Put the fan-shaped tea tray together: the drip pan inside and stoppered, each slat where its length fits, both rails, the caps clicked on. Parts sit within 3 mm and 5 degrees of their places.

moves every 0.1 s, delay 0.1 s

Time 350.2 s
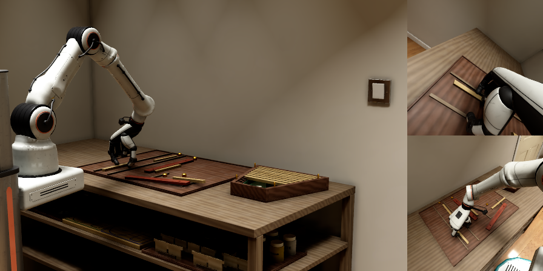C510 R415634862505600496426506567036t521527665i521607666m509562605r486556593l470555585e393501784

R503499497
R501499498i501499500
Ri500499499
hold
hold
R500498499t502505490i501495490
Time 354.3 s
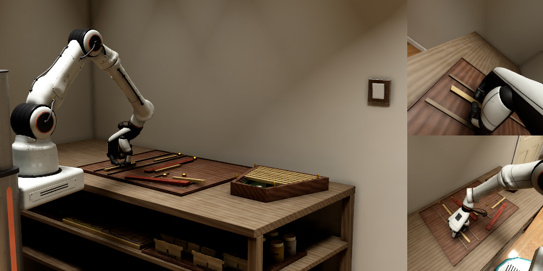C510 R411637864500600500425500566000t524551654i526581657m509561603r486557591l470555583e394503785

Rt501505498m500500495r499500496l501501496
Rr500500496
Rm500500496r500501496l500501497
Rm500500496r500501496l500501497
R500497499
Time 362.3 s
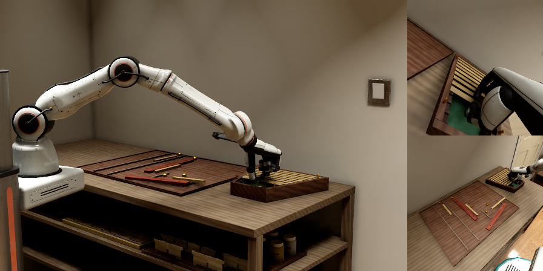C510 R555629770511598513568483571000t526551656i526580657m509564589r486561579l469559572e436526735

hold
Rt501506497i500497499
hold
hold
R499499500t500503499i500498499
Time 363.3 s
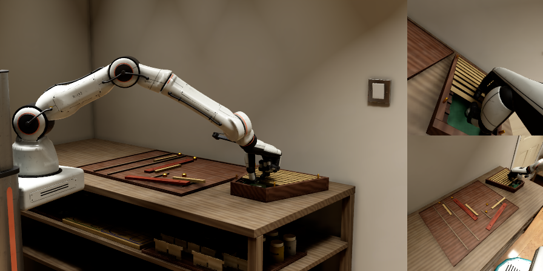C510 R555629770511599513568483571001t525550655i526581656m509564589r486561579l469559572e436526735

Ri500503500m500499506r500500504l501498503
Rt500499500m500499508r500498505l501496505
R498496500t500501500m500499508r500497510l501498507
R497492501i499501500m500500508
R491485504499500500500m500499508r500500505l501500503
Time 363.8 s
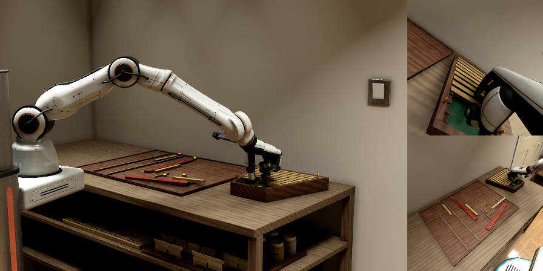C510 R555629770511599513568483571006t525547655i526585656m509563597r486558586l469556578e436525735

R482478508m500499505r500500503l500500502
R473477513498499500500m499500503r500500503l500500502
R466483516497499501500l500500503
R461490519497499502500r500499502
R458495520496500502500i500499500m500500501l501500502
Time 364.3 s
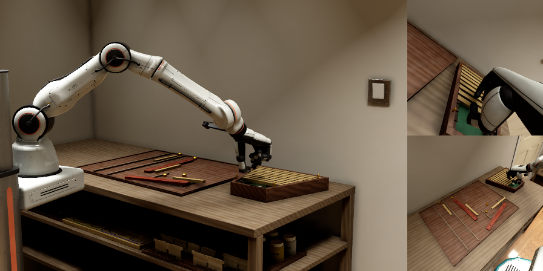C510 R546620774511599511567484572005t525548655i525586656m509562604r486558592l469556582e427512738

R456498521496499502500
R455499522497499502500
R455499522496499502500
R455499521496499501500
R456499522497499501500
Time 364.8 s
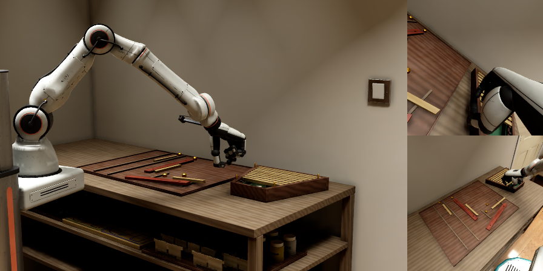C510 R521618786509600504568491573004t525548655i525586657m509561605r486557594l470556584e413498743

R455500522497499502500
R455502522496499502500
R456507521496499502500
R462512518497499502500
R471517514
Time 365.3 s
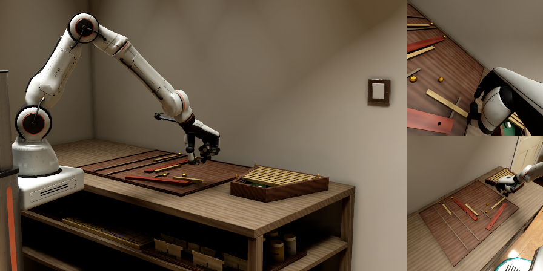C510 R497620798508600498567497574004t525548655i525586657m509561605r486557594l470556584e399489748

R479520509499500501500
R486519506499500501500
R492515503
R497511501
R498507500500500500500
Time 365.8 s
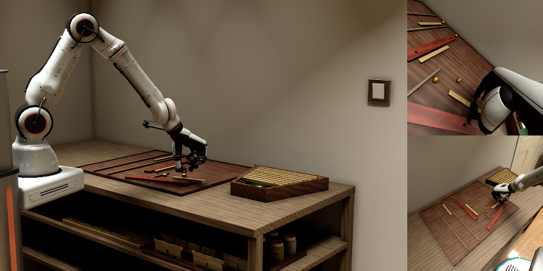C510 R487630803506600495567500574004t525548655i525586657m509561605r486557594l470556584e399490752

hold
hold
hold
hold
hold
R499504499
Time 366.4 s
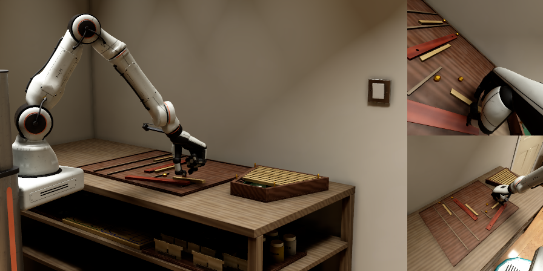C510 R486632803506600495567500574004t525548655i525586657m509561605r486557594l470556584e400491752

R499509498
R499509499
R500505500
R499502500
hold
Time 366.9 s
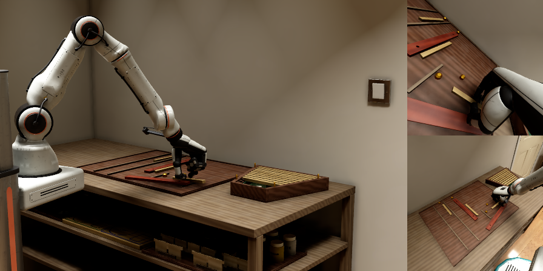C510 R486635802506600495567500574004t525548655i525586657m509561605r486557594l470556584e402492753

hold
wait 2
Rt499505500i500495500
R499500499
Ri501495500
Rt500503500i501495500
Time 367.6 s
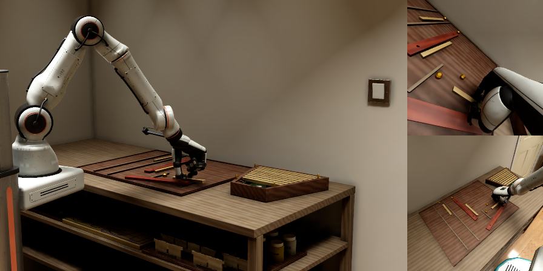C510 R486635802506600495567500574000t524552655i525583657m509561605r486557594l470556584e402492753

Rt500499499i500499499
Rt500501498i500497498m500500499r500500499l500500499
Rt501504497i501496497m500500495r500500496l500500496
Rl501501496
Rt501505498i501495498m500500495r500500496l501501496
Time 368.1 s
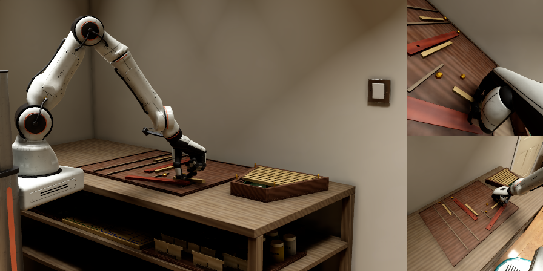C510 R486636802506600495567500574000t524552654i526581657m509562603r486557592l470556583e402492753

Rm500500496r500500496l501501497
Rm500500496r500500496l501501497
Rm500500496r500501496l500501497
Rm500500496r500501496l500501497
Rm500500496r500501496l500501497
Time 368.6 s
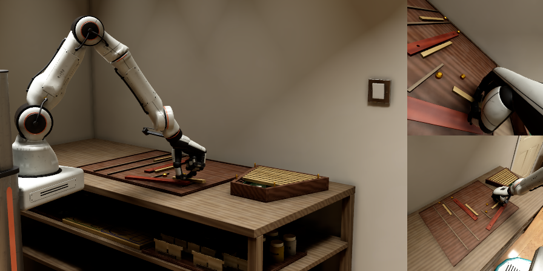C510 R486636802506600495567500574000t524552655i526581657m509562596r486557586l470558577e402492753

Rm500500496r499501496l500501497
hold
Rm500502498r499502498l500501498
hold
hold
R500495500m500501499r500502499
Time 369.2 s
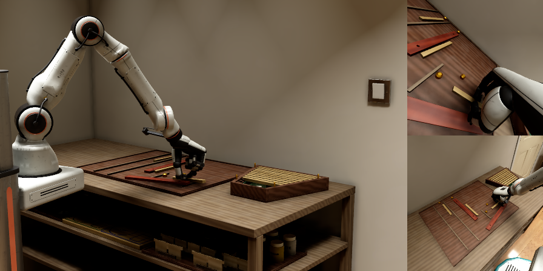C510 R486636802506600495567500574000t524552655i526581657m509563590r486559580l469560572e402492753

R500491500
R501486499
R503484497
R507483495501500500500
R511484493
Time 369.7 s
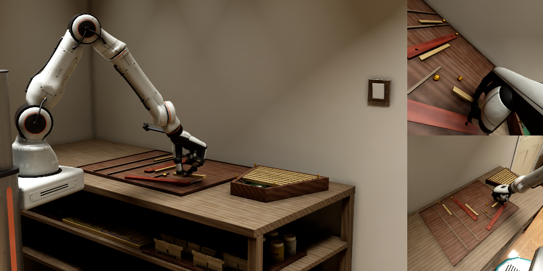C510 R487631802506600495567500574000t524552655i526581657m509564589r486561579l469560572e400490752

R517482490501500500500
R522480487502500500500
R530479482502500500500
R537479479502500500500
R541483477503500500500
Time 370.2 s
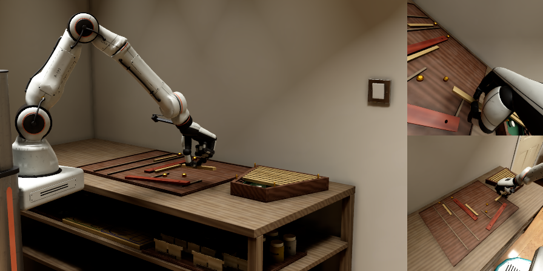C510 R496622797506600497567498574000t524552655i526581657m509564589r486561579l469560572e400490748

R543489476503500499500
R543495476503500499500
R544498476503500499500
R544499475503500498500
R543499476503500498500
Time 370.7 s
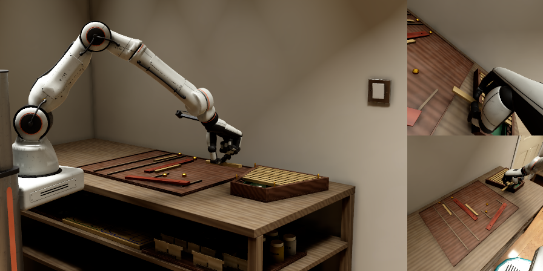C510 R522616783506600503566494575000t524552655i526581657m509564589r486561579l469560572e413498742

R542499477503501498500
R541499477503501498500
R537502479503500498500
R533505482
R524511487502500498500
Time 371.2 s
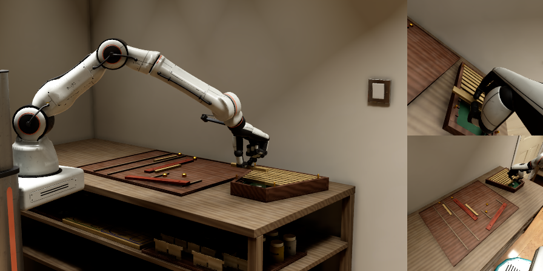C510 R545616771507599508566489574000t524552655i526581657m509564589r486561579l469560572e428513736

R514515493
R506513496
R501508499500501499500
hold
hold
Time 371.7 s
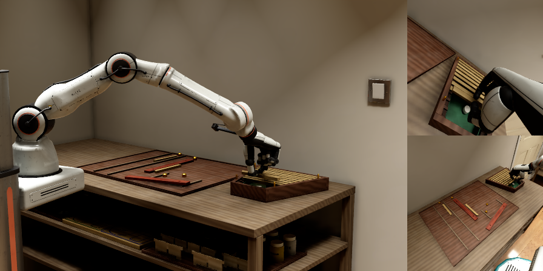C510 R552622766508599510566487574000t524552655i526581657m509564589r486561579l469560572e434522734

hold
hold
hold
R499502500
R498505500
R498509500501499500500
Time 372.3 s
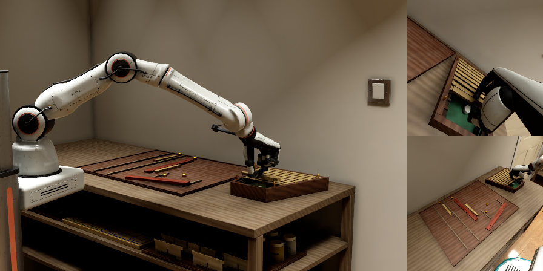C510 R552623766509599510566487574000t524552655i526581657m509564589r486561579l469560572e434522734

R498509500
R498507499
R499503500
hold
hold
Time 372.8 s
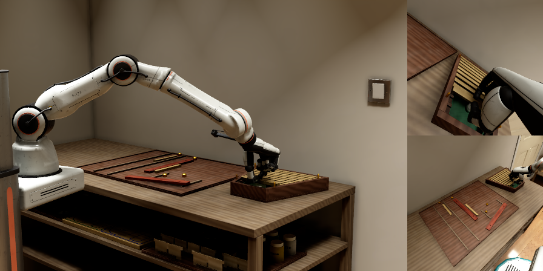C510 R552628766508599511566486574000t524552655i526581657m509564589r486561579l469560572e436524734

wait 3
R498499499
R498500499
R498500498499501501500
R497500498
R497500498500500500500
